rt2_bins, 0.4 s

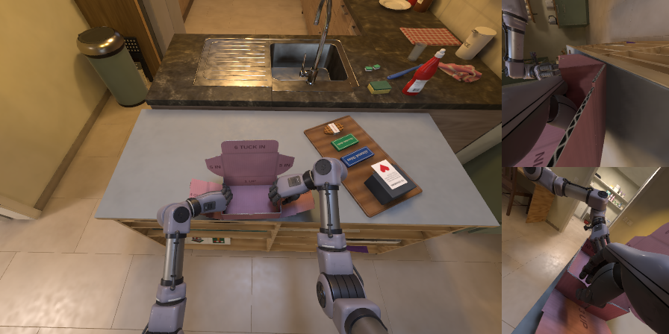R 510 -106 905, -6 22 -97, -6 97 22, 18, tips 15 30 124, 22 64 126, 5 63 125, -12 64 122, -32 64 110. L 560 107 879, 82 -19 -54, 21 98 -2, 0, tips 14 -43 124, 21 -56 126, 5 -54 125, -11 -53 122, -29 -50 109. Base. Head 0 58. Camera 229 0 1597, 53 0 -85, 0 -100 0

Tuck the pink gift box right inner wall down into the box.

0 149 127 174 149 119 115 207 128 128 128 128 128 128 128 128 128 128 128 128 128 128 128 128 128 128 128 128 128 255 128 128 128 128 128 128 128 128 128 128 128 128 128 128 128 128 128 128 128 128
